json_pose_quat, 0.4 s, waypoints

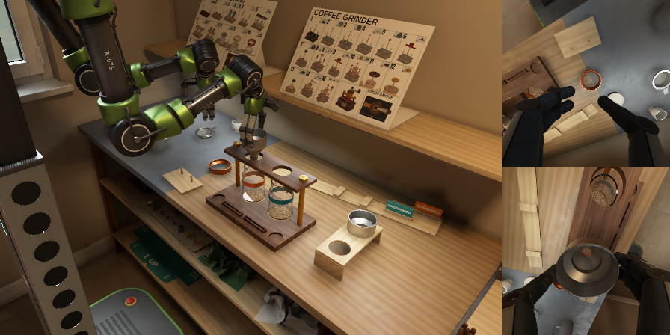R 509 -250 1071, -1 1 -100, -93 -38 1, 74, tips 0 -45 145, 12 46 147, -12 46 147. L 511 -8 1070, 0 0 -100, 53 85 0, 34, tips 0 26 146, 12 -25 147, -12 -25 147. Base. Camera -247 -1043 1623, 58 62 -52, 73 -68 0
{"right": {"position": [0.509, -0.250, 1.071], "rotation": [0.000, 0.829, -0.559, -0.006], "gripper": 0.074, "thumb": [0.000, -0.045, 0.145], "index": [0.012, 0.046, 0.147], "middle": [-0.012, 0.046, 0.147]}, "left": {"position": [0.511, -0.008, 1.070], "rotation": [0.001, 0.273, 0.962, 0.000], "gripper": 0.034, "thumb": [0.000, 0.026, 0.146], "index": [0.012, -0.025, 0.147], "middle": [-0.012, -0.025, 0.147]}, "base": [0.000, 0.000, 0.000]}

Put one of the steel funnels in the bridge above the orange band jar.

{"right": {"position": [0.510, -0.250, 1.033], "rotation": [0.003, 0.829, -0.559, -0.005], "gripper": 0.059, "thumb": [0.000, -0.033, 0.144], "index": [0.012, 0.037, 0.147], "middle": [-0.012, 0.036, 0.146]}, "left": {"rotation": [0.002, 0.274, 0.962, 0.000], "index": [0.012, -0.024, 0.147]}}
